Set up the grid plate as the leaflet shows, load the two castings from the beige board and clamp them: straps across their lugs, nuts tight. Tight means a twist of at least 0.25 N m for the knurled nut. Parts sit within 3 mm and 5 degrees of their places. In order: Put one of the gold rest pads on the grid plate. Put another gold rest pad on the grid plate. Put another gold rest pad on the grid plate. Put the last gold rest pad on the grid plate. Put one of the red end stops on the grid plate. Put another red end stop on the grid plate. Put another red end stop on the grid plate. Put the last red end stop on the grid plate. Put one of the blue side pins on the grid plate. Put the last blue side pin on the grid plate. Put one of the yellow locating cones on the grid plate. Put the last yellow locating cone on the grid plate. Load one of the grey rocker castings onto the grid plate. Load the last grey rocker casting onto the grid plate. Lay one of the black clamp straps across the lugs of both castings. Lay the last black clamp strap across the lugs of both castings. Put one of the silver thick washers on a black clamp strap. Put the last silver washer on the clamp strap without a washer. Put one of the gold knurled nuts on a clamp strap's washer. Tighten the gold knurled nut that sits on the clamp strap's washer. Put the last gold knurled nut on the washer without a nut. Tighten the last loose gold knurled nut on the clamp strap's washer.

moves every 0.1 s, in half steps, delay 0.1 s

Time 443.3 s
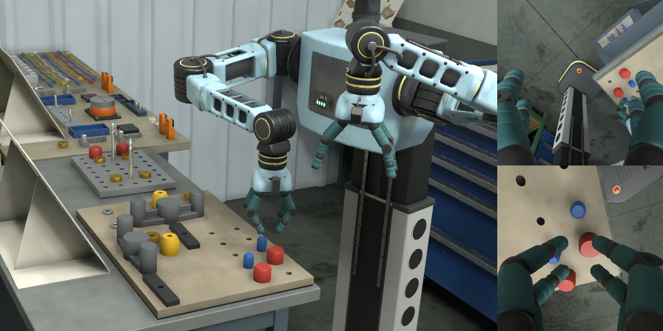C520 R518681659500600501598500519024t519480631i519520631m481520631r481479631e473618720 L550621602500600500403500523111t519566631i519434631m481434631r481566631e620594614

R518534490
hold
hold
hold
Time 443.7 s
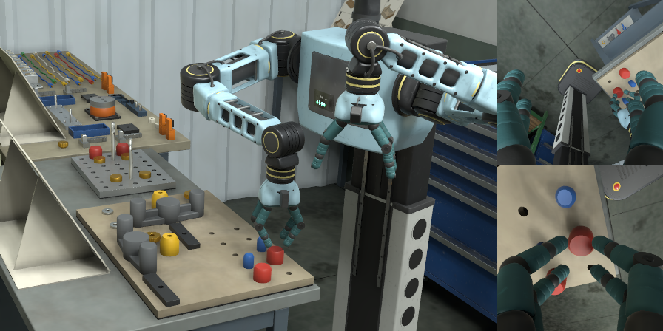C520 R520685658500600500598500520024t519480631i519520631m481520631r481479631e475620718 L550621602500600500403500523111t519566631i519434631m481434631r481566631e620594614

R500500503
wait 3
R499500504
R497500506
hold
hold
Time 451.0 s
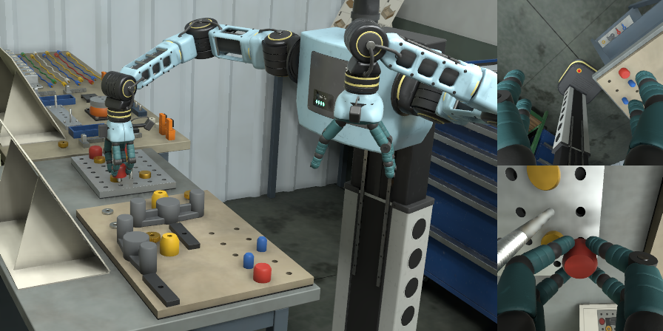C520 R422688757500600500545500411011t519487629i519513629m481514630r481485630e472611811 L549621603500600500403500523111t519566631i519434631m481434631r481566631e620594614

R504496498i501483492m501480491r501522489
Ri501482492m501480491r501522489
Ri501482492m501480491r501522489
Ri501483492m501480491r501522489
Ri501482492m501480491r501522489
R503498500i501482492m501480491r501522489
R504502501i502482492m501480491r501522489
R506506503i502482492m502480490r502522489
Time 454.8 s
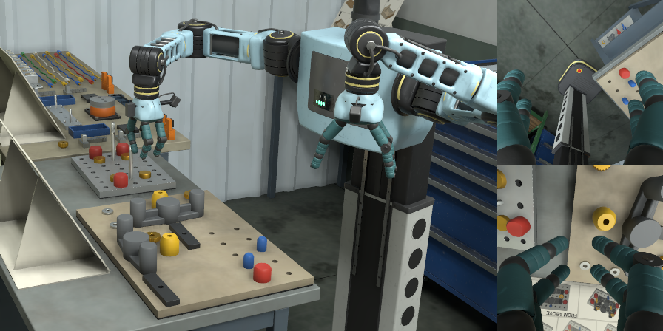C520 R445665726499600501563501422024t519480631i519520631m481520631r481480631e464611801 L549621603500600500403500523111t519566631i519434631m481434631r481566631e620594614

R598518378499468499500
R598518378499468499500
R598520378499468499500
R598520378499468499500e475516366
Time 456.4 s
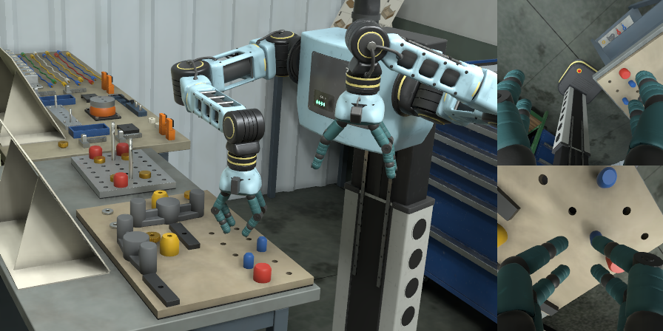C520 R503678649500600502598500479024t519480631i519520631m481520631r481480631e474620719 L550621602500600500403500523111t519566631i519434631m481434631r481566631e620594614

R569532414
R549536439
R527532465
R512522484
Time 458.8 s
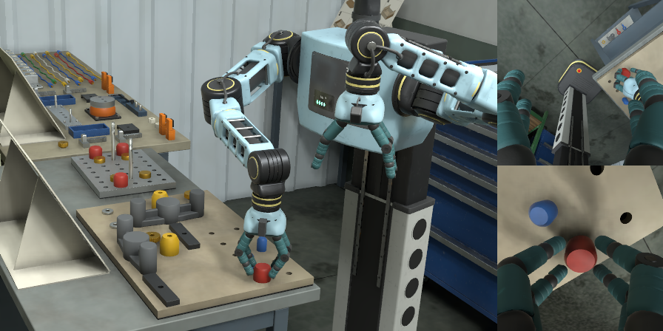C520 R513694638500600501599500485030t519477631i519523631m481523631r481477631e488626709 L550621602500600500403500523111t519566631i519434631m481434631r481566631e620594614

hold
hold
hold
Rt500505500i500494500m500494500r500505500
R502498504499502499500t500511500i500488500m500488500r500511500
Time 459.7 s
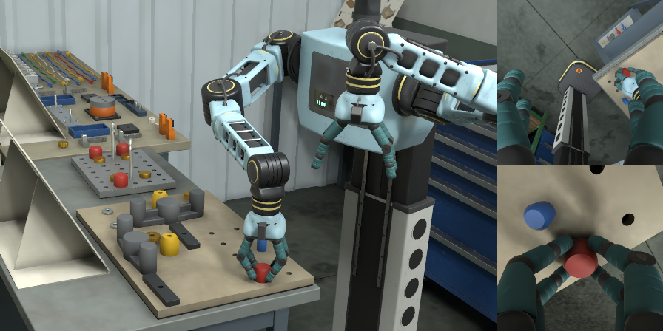C520 R513695638500600500599500484016t519484631i519516631m481517632r481483631e488627710 L550621602500600500403500523111t519566631i519434631m481434631r481566631e620594614

Rt500512495i500481491m500479490r500521490
R500496503m500481491
R500484503i500483492
R500470503499498501500t499509496
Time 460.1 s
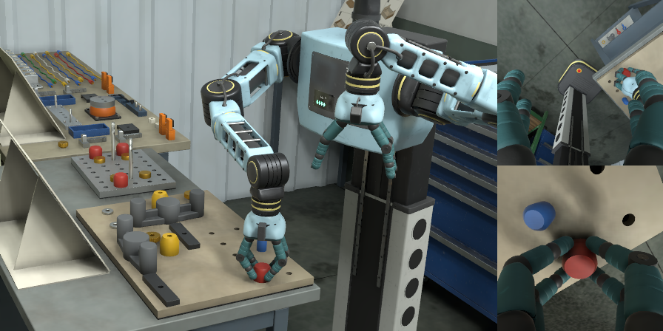C520 R513695638500600500599500484011t519486629i519514630m481515630r481484630e488627710 L550621602500600500403500523111t519566631i519434631m481434631r481566631e620594614

R499458504
R496450507
R488436519
R474426536
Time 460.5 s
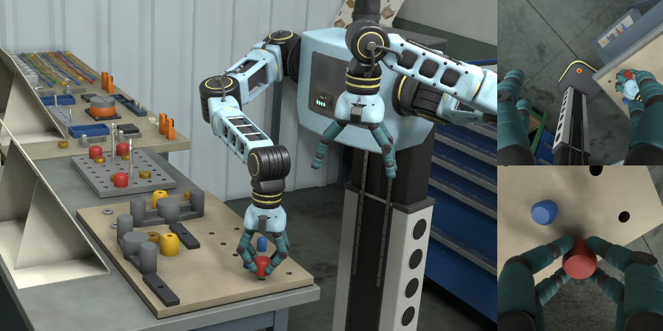C520 R513689638500600499599500485012t519486629i519514630m481515630r481484630e486623710 L550621602500600500403500523111t519566631i519434631m481434631r481566631e620594614

R454426564501502499500
R435432590501506499500
R420444609503514500500
R413456619503520500500
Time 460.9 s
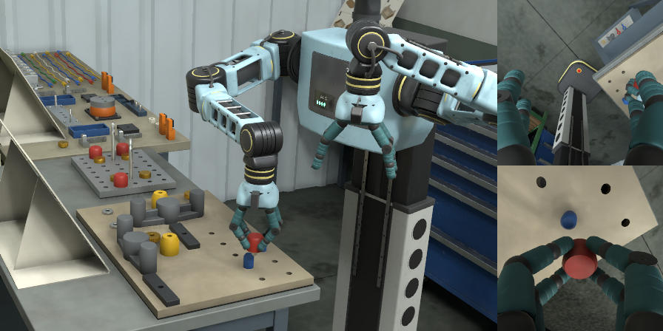C520 R506678647500600499599500483011t519486629i519514630m481515630r481484630e473619720 L550621602500600500403500523111t519566631i519434631m481434631r481566631e620594614

R411468624503526500500
R409474626503530500500
R409478629503532500500
R409480629503534500500
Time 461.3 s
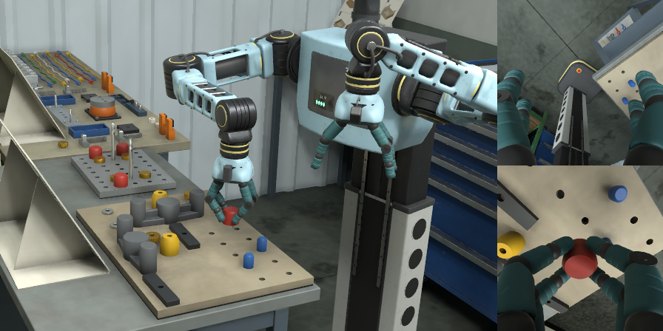C520 R492673665500600499595500470011t519486629i519514630m481515630r481484630e461617739 L550621602500600500403500523111t519566631i519434631m481434631r481566631e620594614

R412480631501534499500
R414480633501534499500
R415478634503534500500
R416478633501532501500
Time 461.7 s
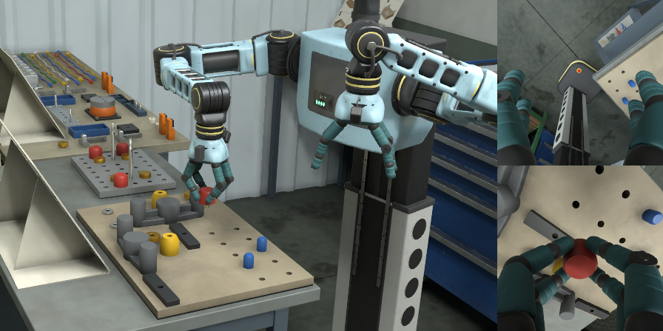C520 R479670685500600499589499454011t519486629i519514630m481515630r481484630e455616762 L550621602500600500403500523111t519566631i519434631m481434631r481566631e620594614

R418478634503532500500
R422478635503534500500t500508497r500521490
R424478637503534500500
R428478638503534500500
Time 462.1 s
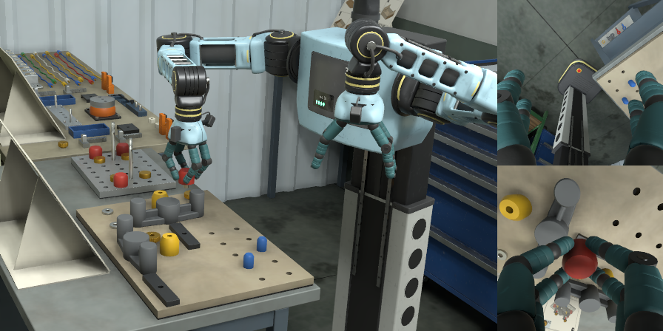C520 R466667705500600499579499439011t519486629i519514630m481514630r481484630e457613785 L549621603500600500403500523111t519566631i519434631m481434631r481566631e620594614

R429478639503534500500
R432476642503534500500
R435476642501534501500
R439474643501534501500
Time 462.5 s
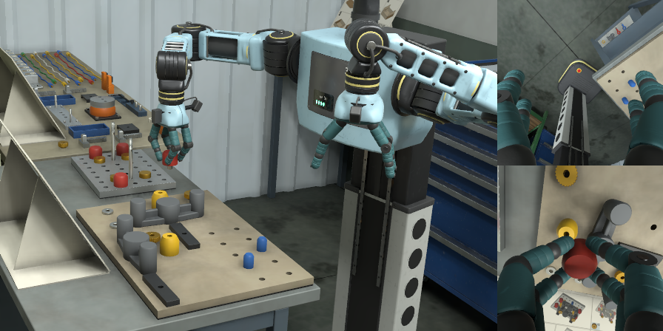C520 R455664726500600499567499426011t520486629i519514629m481514630r481484630e467610805 L549621603500600500403500523111t519566631i519434631m481434631r481566631e620594614

R444478645501532501500
R447484645503532500500
R451510637503528500500e579490571
R459540623501524499500e568498556
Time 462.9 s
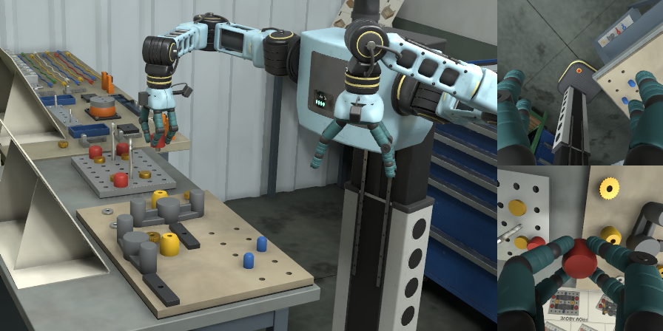C520 R447661746500600499555500417011t520487629i519513629m481514630r481484630e477607817 L549621603500600500403500523111t519566631i519434631m481434631r481566631e620594614

R466570597500518500500e551500537
R477590571
R486602547501506501500
R494604530
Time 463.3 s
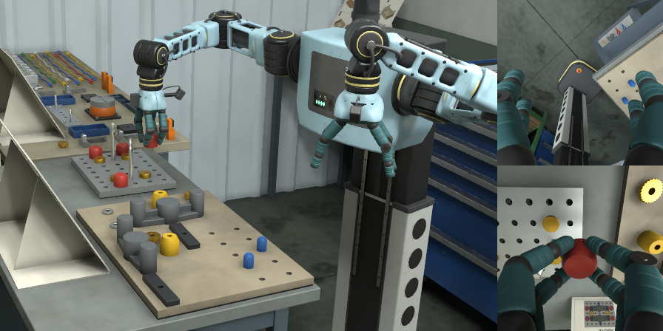C520 R441672763501600499545499411011t520487629i519513629m481514630r481484630e487607824 L549621603500600500403500523111t519566631i519434631m481434631r481566631e620594614

R499590516
R502572507t498508497i501484492m501482491r501521489
R503544506i501484492m501482491r501521489
R503522503i501484493m501482492r501521490
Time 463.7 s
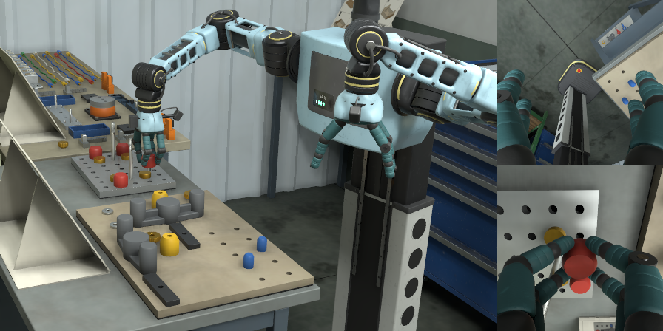C520 R440686765500600500545500411011t519487629i519513629m481514630r481485630e485607823 L549621603500600500403500523111t519566631i519434631m481434631r481566631e620594614

Ri501484493m501482492r501520490
Ri501484493m501482492r501520490
Ri501484493m501482492r501520490
Ri501484493m501482492r501520490
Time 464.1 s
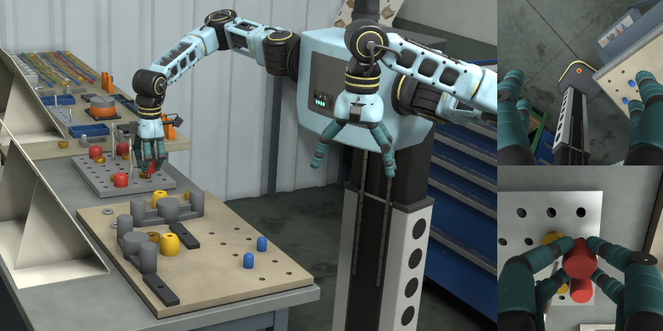C520 R440688766500600500545500411011t519487629i519513629m481514630r481485630e485607823 L549621603500600500403500523111t519566631i519434631m481434631r481566631e620594614

Ri501484493m501482492r501520490
Ri501484492m501482491r501520489
R504496498i501484492m501482491r501520489
Ri501484493m501482492r501520490
Ri501484492m501482491r501520490
R504498498i501484492m501482491r501520490
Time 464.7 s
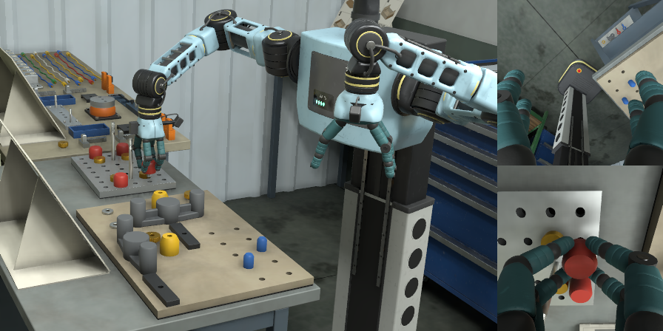C520 R440687765500600500545500411011t519486629i519513629m481514630r481485629e485607823 L549621603500600500403500523111t519566631i519434631m481434631r481566631e620594614

Ri502484492m502482491r501520490
Ri502484493m502482492r501521490
Ri502484493m502482492r502521490
Ri502484493m502482492r502521490
Ri502484493m502482492r502521490
R504502501i502484493m502482492r502521490
R504506501i502484493m502482492r502521490
R506508503i502484493m502482492r502521490
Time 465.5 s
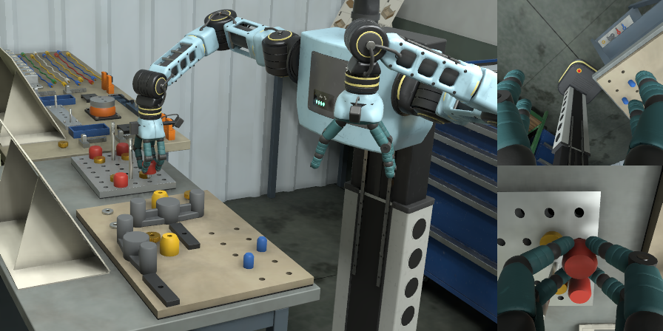C520 R441688765500600500545500411011t519487629i519513629m481514630r481485629e485607823 L549621603500600500403500523111t519566631i519434631m481434631r481566631e620594614

R504512501i502484493m502482492r502521490
R504516504t499507498i502484493m502482492r502521490
R503522503i502484493m502482492r502521490
R503528503i502484493m502482492r502521490
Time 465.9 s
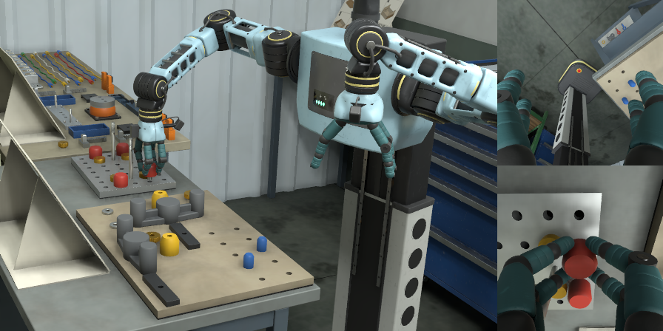C520 R441690766500600500545500411011t519486629i519513629m481514630r481485629e484607822 L549621603500600500403500523111t519566631i519434631m481434631r481566631e620594614

R503524500t499508497i502484492m502482491r502521490
R503516500i502484493m502482492r502521490
Ri502484493m502482492r502521490
Ri502484493m502482492r502521490
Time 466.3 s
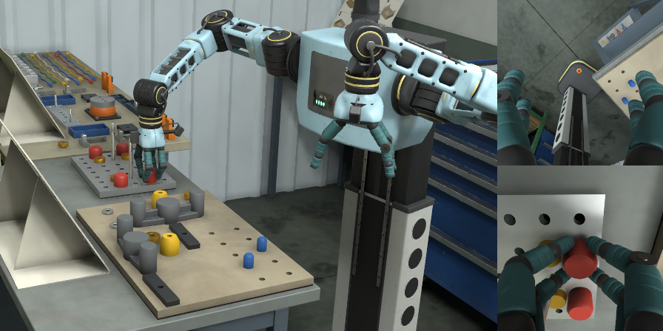C520 R441694766500600500545500411011t519486629i519513629m481514630r481485629e483608821 L549621603500600500403500523111t519566631i519434631m481434631r481566631e620594614

Ri502484493m502482492r502521490
Ri502484493m502482492r502521490
Ri502484493m502482492r502521490
R501500501t499504499i501492497m501491497r501511496
R501500501500498500500t499500500i500501500m500501500r500499500
Rt500498500i500502500m500502500r500498500
Rt500498500
R501490501i500501500
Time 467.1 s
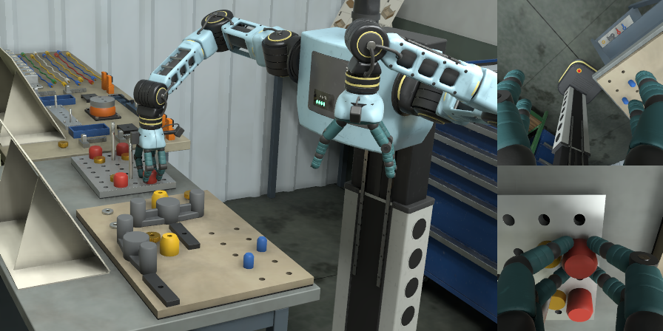C520 R441694766500600500545500411014t519485629i519515630m481516630r481482630e483608821 L550621603500600500403500523111t519566631i519434631m481434631r481566631e620594614

R501470501
R505444491500502500500
R511418477
R521412448500498500500
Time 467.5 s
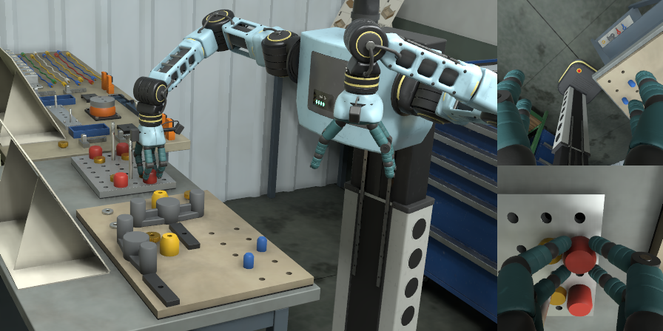C520 R441690765500600500545500411017t519484629i519517630m481517630r481482630e484607822 L549621603500600500403500523111t519566631i519434631m481434631r481566631e620594614

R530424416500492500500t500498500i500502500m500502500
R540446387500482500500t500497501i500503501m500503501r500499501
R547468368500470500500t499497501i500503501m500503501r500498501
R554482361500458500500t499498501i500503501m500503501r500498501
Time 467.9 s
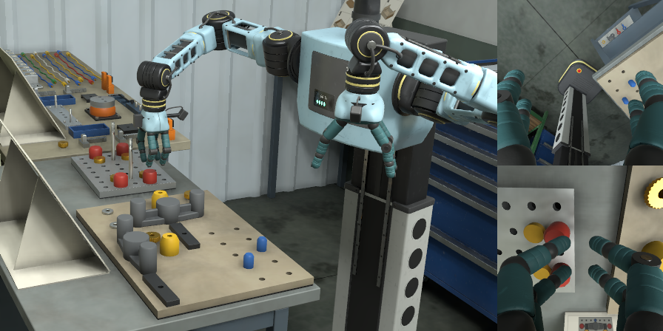C520 R445679752500600500549500413020t519482630i519518630m481518630r481482630e478608818 L550621603500600500403500523111t519566631i519434631m481434631r481566631e620594614

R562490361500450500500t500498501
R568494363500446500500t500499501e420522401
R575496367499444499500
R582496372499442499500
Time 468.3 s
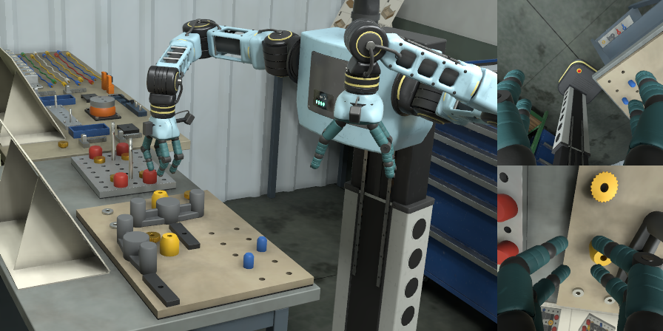C520 R454677731500600501570501429025t519480631i519520631m481520631r481480631e465612803 L549621603500600500403500523111t519566631i519434631m481434631r481566631e620594614

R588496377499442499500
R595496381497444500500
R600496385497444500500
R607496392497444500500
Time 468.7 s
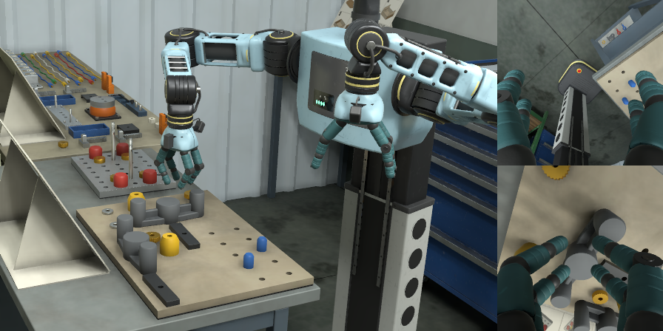C520 R467677711500600501588500453025t519480631i519520631m481520631r481480631e457615784 L549621603500600500403500523111t519566631i519434631m481434631r481566631e620594614

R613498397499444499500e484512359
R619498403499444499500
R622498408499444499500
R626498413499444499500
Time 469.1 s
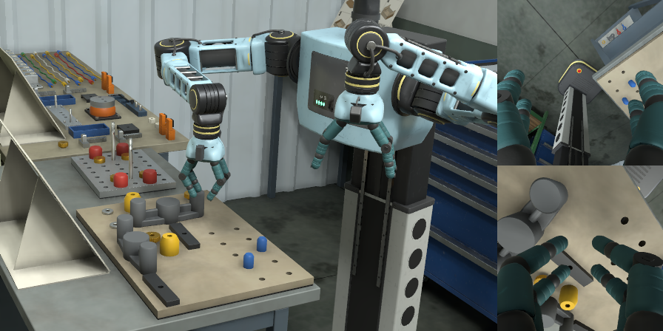C520 R484676694500600501598500482025t519480631i519520631m481520631r481480631e455617762 L550621602500600500403500523111t519566631i519434631m481434631r481566631e620594614

R629502418499444499500
R625514425499450499500
R613530436499460499500
R586542452497472500500
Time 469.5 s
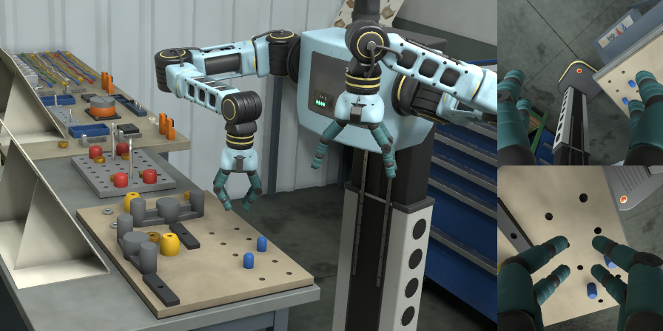C520 R503677681500600501599500510025t519480631i519520631m481520631r481480631e460620741 L550621602500600500403500523111t519566631i519434631m481434631r481566631e620594614

R556548470497484500500
R526542486
hold
hold
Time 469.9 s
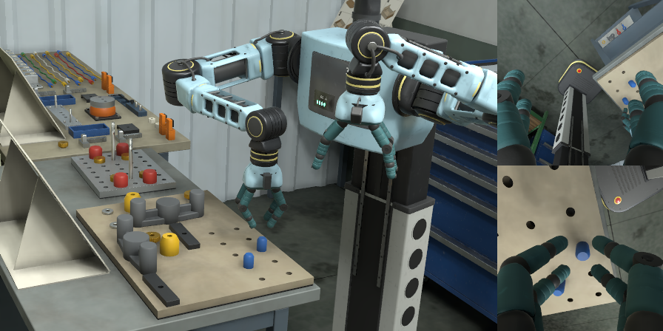C520 R512684676500600501598500520025t519480631i519520631m481520631r481480631e464623734 L550621602500600500403500523111t519566631i519434631m481434631r481566631e620594614

R501504501
hold
hold
hold
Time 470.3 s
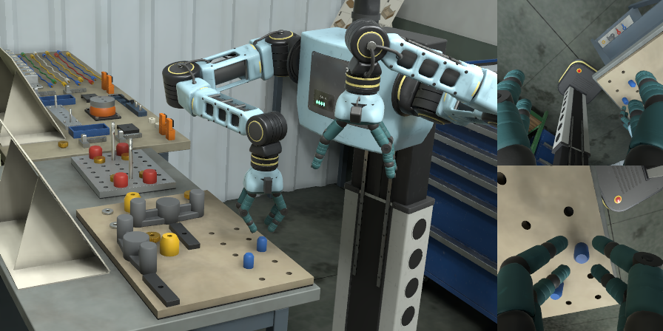C520 R512685675500600500598500520025t519480631i519520631m481520631r481480631e464623734 L550621602500600500403500523111t519566631i519434631m481434631r481566631e620594614

hold
R499500504
R497500506
hold
hold
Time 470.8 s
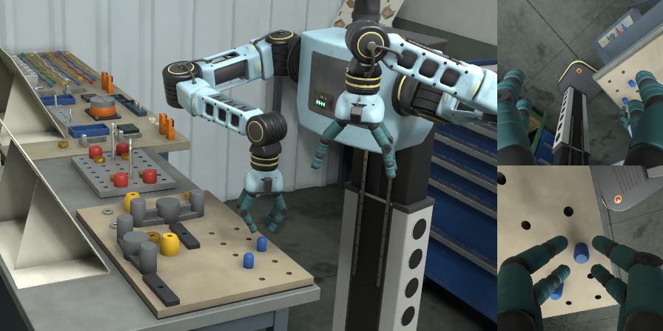C520 R512685676500600500598500520025t519480631i519520631m481520631r481480631e464623735 L550621602500600500403500523111t519566631i519434631m481434631r481566631e620594614

hold
hold
R502516507t500497500i500503500m500503500r500497501
R503534508
R503546508m500502500
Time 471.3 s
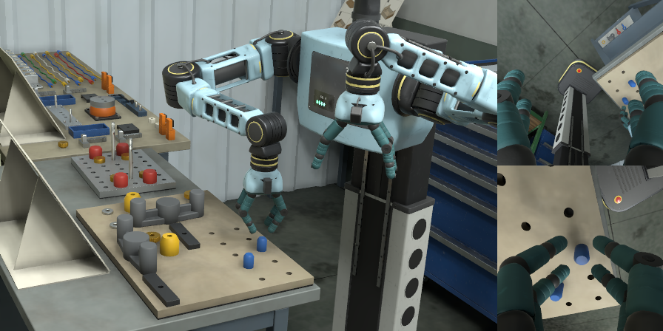C520 R512687676500600500598500520029t519478631i519522631m481522631r481479631e464624735 L550621602500600500403500523111t519566631i519434631m481434631r481566631e620594614

R502544507
R502532504r500499500
hold
hold
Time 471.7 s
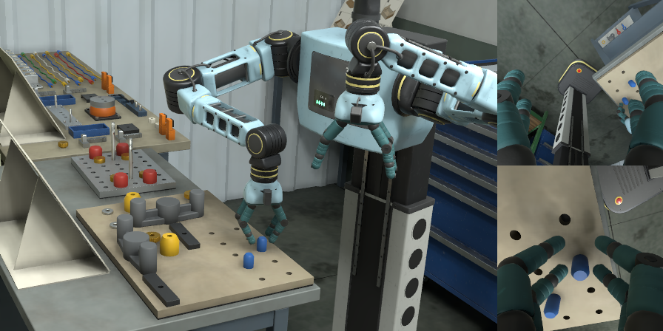C520 R512693677500600500598500520030t519477631i519523631m481523631r481477631e465627735 L550621602500600500403500523111t519566631i519434631m481434631r481566631e620594614

hold
hold
Rm500495500r500506500
Rm500496501r500504501
Rm500496501r500504501
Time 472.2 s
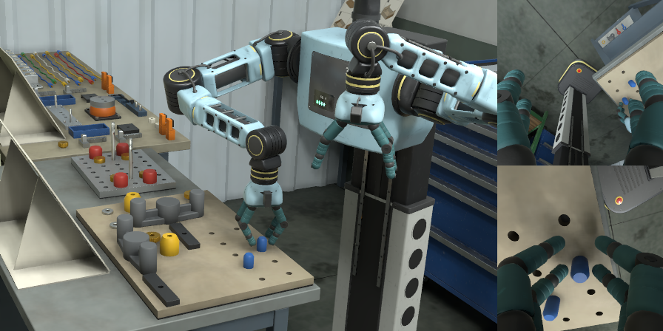C520 R512693677500600500598500520030t519477631i519523631m481520631r481480632e465627735 L550621602500600500403500523111t519566631i519434631m481434631r481566631e620594614

Rm500496501r500504501
Rm500496501r500505500
Rm500495500r500506500
Rm500495500r500506499
Rm500494499r500507499
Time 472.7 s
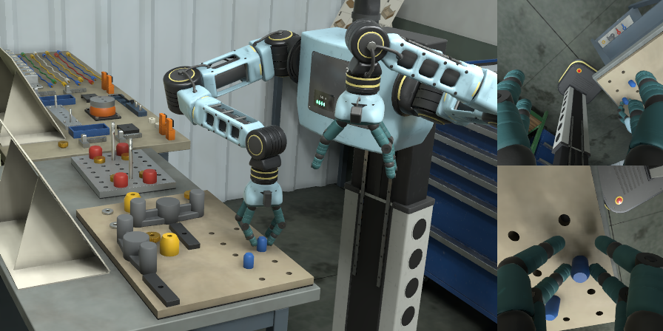C520 R512693677500600500598500520030t519477631i519523631m481517634r481483634e465627735 L550621602500600500403500523111t519566631i519434631m481434631r481566631e620594614

hold
Rm500494499
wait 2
R500488503
R500474503
R497460503
R493450507e490472505
R474444519e481468523
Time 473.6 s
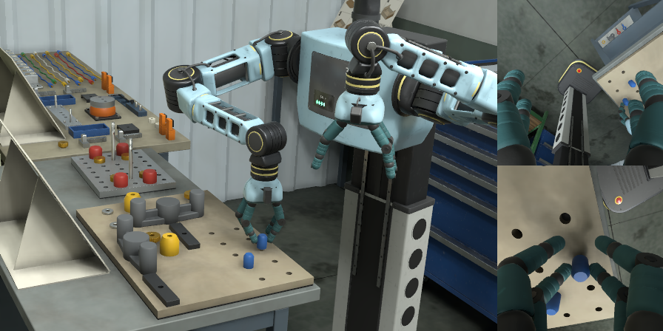C520 R512689677500600500598500520030t519477631i519523631m481518634r481483634e464625736 L550621602500600500403500523111t519566631i519434631m481434631r481566631e620594614

R452440534e470460546
R422444553
R396452570
R379464582
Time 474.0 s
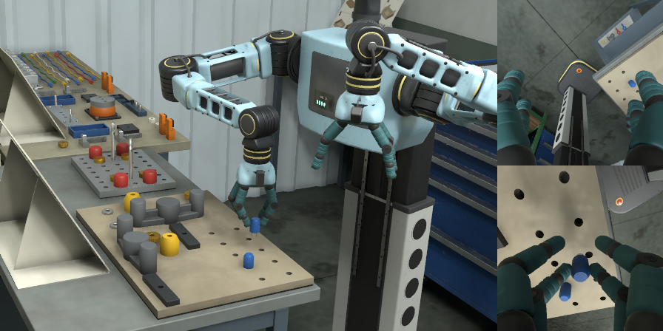C520 R504681682500600500598500520030t519477631i519523631m481518634r481483634e458619746 L550621602500600500403500523111t519566631i519434631m481434631r481566631e620594614

R374472587
R373478592
R373480595
R373482597
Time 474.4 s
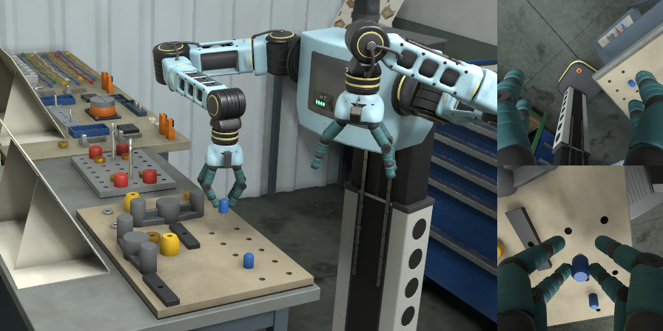C520 R485676695500600499598500520030t519477631i519523631m481518634r481483634e455616768 L550621602500600500403500523111t519566631i519434631m481434631r481566631e620594614

R376482600
R379482603
R380482607
R382482608
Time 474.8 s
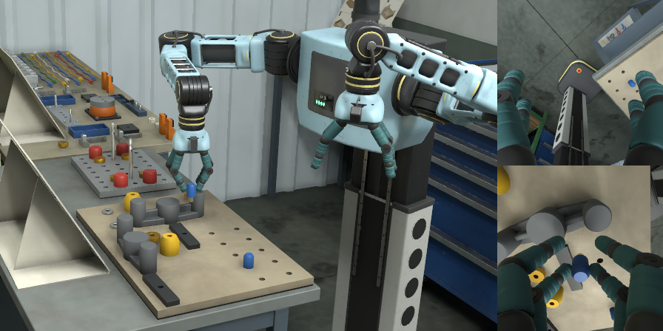C520 R466674710500600499598500520030t519477631i519523631m481518634r481483634e458613788 L550621603500600500403500523111t519566631i519434631m481434631r481566631e620594614

R383482610
R386484613
R388484614
R389484615
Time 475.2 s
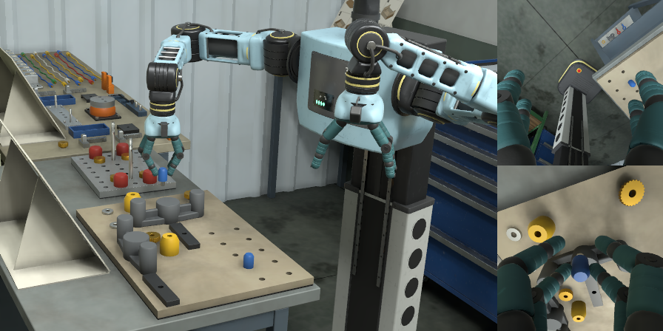C520 R450671724500600499598500520030t519477631i519523631m481518634r481483634e464611800 L549621603500600500403500523111t519566631i519434631m481434631r481566631e620594614

R390484617
R395482618
R396484619
R398484621
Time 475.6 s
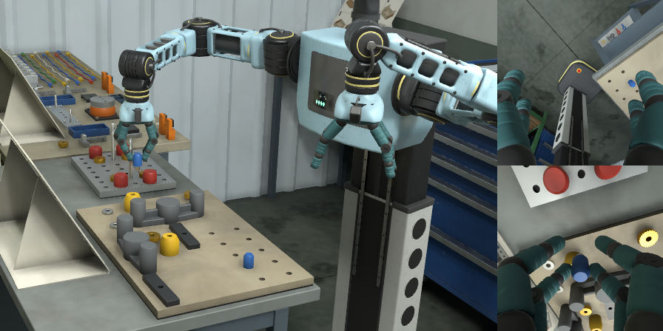C520 R431669744501600499598499520030t519477631i519523631m481518634r481483634e471610811 L549621603500600500403500523111t519566631i519434631m481434631r481566631e620594614

R399486622
R401492623
R402500622
R406522618
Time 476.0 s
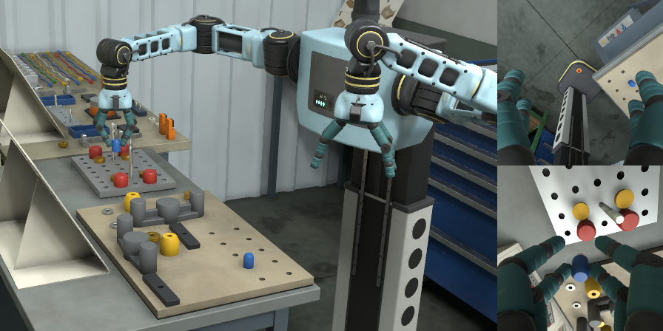C520 R416667762501600499598499520030t519477631i519523631m481518634r481483634e473609813 L549621603500600500403500523111t519566631i519434631m481434631r481566631e620594614

R413546610
R431574588
R450590565
R472588539
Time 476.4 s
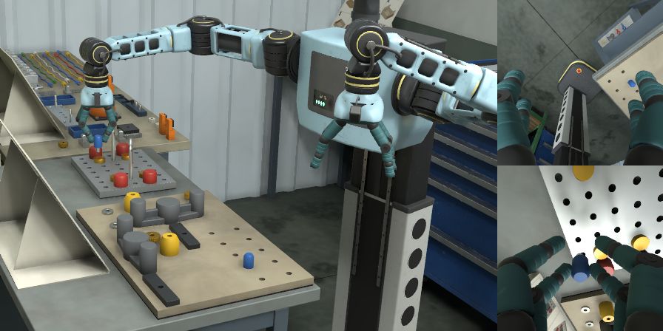C520 R403675778501600499598499520031t519477631i519523631m481518634r481483634e471610810 L549621603500600500403500523111t519566631i519434631m481434631r481566631e620594614

R486574520
R497546509
R500524503
hold
